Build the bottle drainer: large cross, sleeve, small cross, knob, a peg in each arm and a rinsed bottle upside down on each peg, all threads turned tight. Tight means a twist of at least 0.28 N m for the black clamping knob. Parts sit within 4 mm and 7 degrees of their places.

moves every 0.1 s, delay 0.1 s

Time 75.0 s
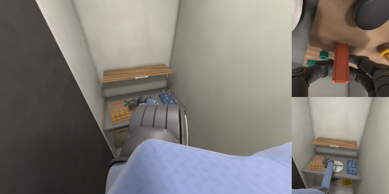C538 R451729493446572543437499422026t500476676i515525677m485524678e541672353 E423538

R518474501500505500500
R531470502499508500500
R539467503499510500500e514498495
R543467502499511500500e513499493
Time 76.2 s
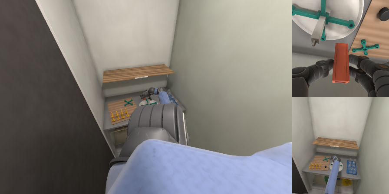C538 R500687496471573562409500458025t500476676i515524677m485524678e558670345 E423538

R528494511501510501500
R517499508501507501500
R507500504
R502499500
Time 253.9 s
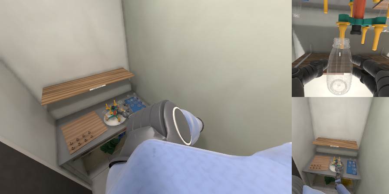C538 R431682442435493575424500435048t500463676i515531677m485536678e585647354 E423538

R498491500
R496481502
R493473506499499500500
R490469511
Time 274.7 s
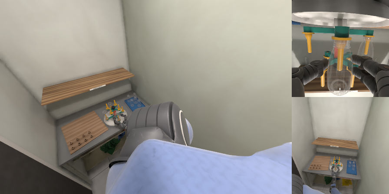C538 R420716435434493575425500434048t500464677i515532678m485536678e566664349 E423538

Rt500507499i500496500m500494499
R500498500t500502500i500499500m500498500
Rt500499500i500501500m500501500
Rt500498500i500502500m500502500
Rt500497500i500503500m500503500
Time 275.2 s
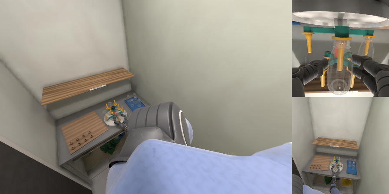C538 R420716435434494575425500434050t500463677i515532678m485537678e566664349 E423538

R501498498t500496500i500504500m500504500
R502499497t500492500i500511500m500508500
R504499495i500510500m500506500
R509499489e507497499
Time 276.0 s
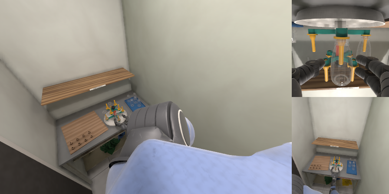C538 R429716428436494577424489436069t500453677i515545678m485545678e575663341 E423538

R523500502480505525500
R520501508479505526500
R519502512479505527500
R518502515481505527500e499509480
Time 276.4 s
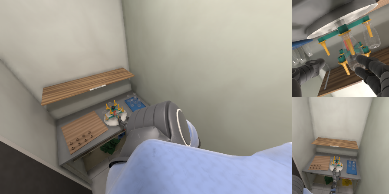C538 R438717430443496582431448449070t500453677i515545678m485545678e577666332 E423538

R518502516481505528500
R518502518482505528500
R518503519483505528500
R517502521483505529500
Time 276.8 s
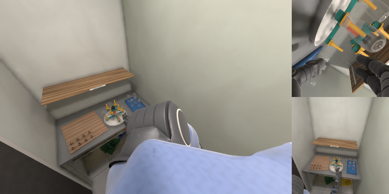C538 R447718437451497587459413474070t500453677i515545678m485545678e577670322 E423538

R516502522484505530500
R515503524485506529500
R516504525485506530500
R515503526485506530500e482511490
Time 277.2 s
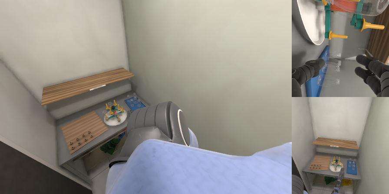C538 R455720449460498592508400502070t500453677i515545678m485545678e570677312 E423538

R516503527486506530500e481511493
R515503529487507531500e476513493
R516504529488507531500
R515504529488507531500
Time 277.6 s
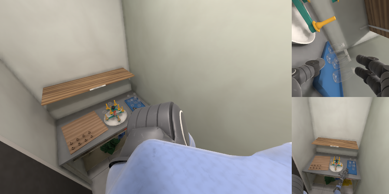C538 R463723462469501595554417518070t500453677i515545678m485545678e560682308 E423538

R516505530489508531500
R517505531490508531500
R517505531491508531500
R518505533491509531500e464510507
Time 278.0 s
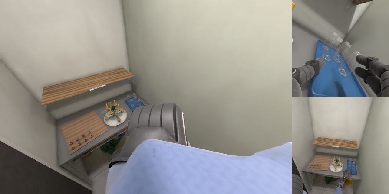C538 R471726476479503598587456520070t500453677i515545678m485545678e546688307 E423538

R518506532492509530500e464508510
R515504524495507524500e470505508
R510501513497505516500e479503505
R505499505498503508500e489502504
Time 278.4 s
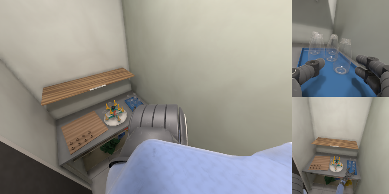C538 R478729488488506599599493513070t500453677i515545678m485545678e536690309 E423538

R502498501
hold
hold
R499498509
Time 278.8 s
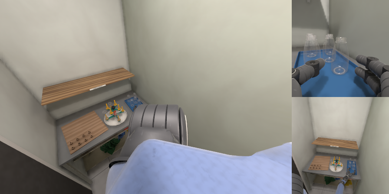C538 R479729489490507599599500510070t500453677i515545678m485545678e534691309 E423538

R498499519
R498499527500501500500
R498500530
R498499526
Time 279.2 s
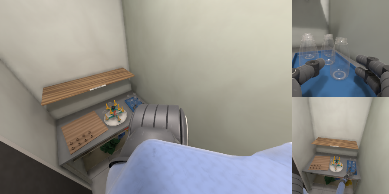C538 R478729497490506599600500510070t500453677i515545678m485545678e530690316 E423538

R499499518
R500498508
hold
hold
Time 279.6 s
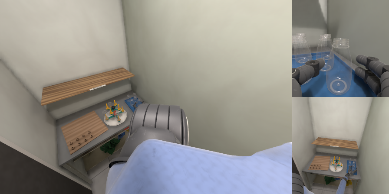C538 R478730506491506599600500509070t500453677i515545678m485545678e526688324 E423538

R500498499
Rt500504500i500496500m500496500
Rt500505500i500495500m500495500
R501498500t500505500i500495500m500495500
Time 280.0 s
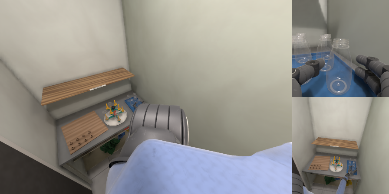C538 R477730506491507599600500509068t500454677i515545678m485545678e526688324 E423538

Rt500505500i500495500m500495500
Rt500506500i500495500m500495500
Rt500506500i500495500m500495500
Rt500506500i500494500m500495500
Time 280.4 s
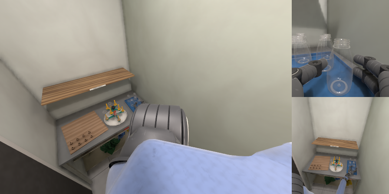C538 R477730506491507599600500509056t500461677i515538678m485539678e526688324 E423538

Rt500500499i500494500m500500499
Ri500494500m500500499
Rt500503500i500499500m500499500
Rt500508499i500499499m500496500
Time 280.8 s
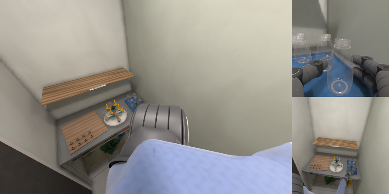C538 R477730506491507599600500509051t500461677i515532679m485538678e526688324 E423538

Rt500511498i500496498m500494499
Rt500511498i500493498m500492499
hold
Rt500509498m500492499
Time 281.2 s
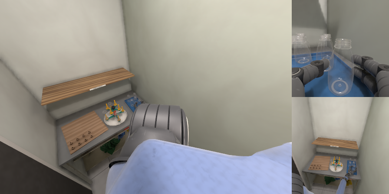C538 R477730506491507599600500509048t500465677i515533678m485537678e526688324 E423538

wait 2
R500489498500499498500
R498480496501497495500e516496503
R492476492505491484500e536490509
R486476489508484473500
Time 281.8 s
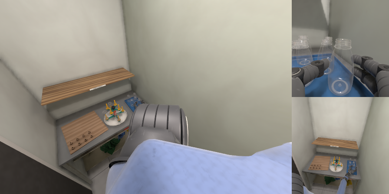C538 R476725505487506599599493513048t500465677i515533678m485537678e530688324 E423538

R483478487511479467500
R481477487515477465500
R479477486518476466500
R478474484520476468500e555452545
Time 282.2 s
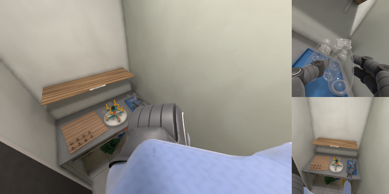C538 R467715500460502592575443534048t500465677i515533678m485537678e555677332 E423538

R478471483523475470500
R478469482526475472500
R478469480529476476500
R477468479533476479500
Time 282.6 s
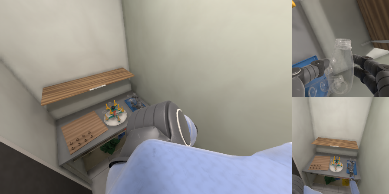C538 R456702492430497572529408525048t500465677i515533678m485537678e576656351 E423538

R478469479536477482500
R478472479538479486500e493463545
R478475480541481489500
R478480481542483492500
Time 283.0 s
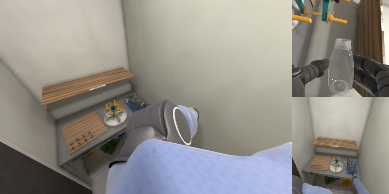C538 R444689481408486537501405468048t500465677i515533678m485537678e579634374 E423538

R478487483542486494500
R479493484544487495500
R479501487544487496500
R479509491544488495500
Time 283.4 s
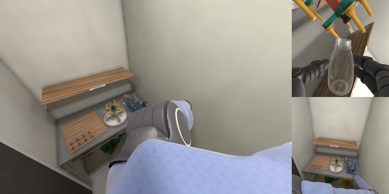C538 R436686474402481510504437422048t500465677i515533678m485537678e570630383 E423538

R480518495541489494500
R483522497537490493500
R487513498527492495500
R492502497517494498500
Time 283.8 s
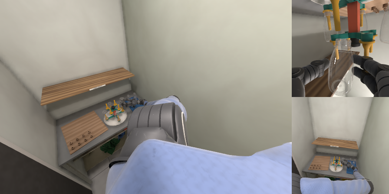C538 R428695472402491485516490402048t500465677i515533678m485537678e552628394 E423538

R497497496508497499500
hold
R501497499500500500500m500491498
R501498499
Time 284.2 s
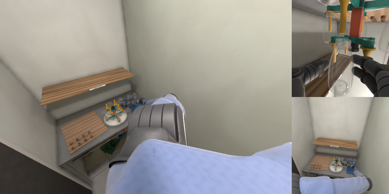C538 R426696471402494481519500402048t500465677i515533678m485537678e547626397 E423538

hold
hold
hold
R501497498
R501496498
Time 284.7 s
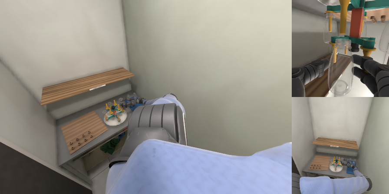C538 R426696471402493481519500402048t500465677i515533678m485537678e547626397 E423538

hold
hold
hold
R499507498
R497517497500500499500
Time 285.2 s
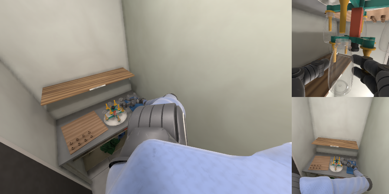C538 R426695471402493481519500402048t500465677i515533678m485537678e547626397 E423538

R497528497
R499534498
R500529498
R500519498
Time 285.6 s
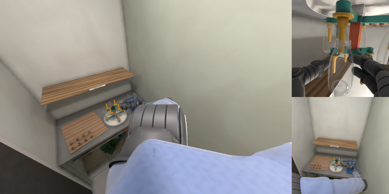C538 R425708471402494480520499402048t500465677i515533678m485537678e539635393 E423538

R501511498501500499500
R501507498
R501503498i500495499m500491498
hold
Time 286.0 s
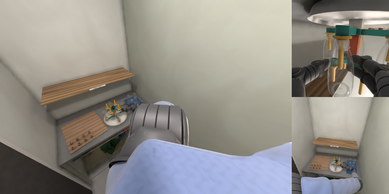C538 R425715470402494480520500402045t500466676i515531678m485536678e533641391 E423538

hold
R501497499t500506499i500497500m500493499
Rt500502500i500499500m500498500
R501497499t500499500i500501500m500501500
Rt500498500i500502500m500502500
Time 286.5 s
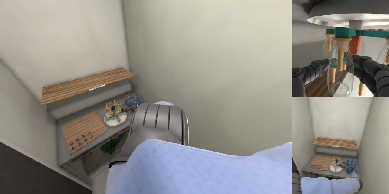C538 R425715471402495480520499402046t500466677i515531678m485537678e532641391 E423538

Rt500497500i500503500m500503500
Rt500496500i500504500m500504500
R503498499t500488500i500513500m500511500
R506498499i500512500m500508500
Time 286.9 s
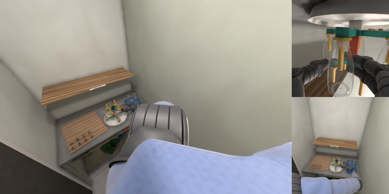C538 R426715471402495480520500402054t500462677i515535678m485541678e532641391 E423538

R513498501i500509500m500504500
R520497503499501500500i500504500
R528498504492504499500
R531499505483507499500
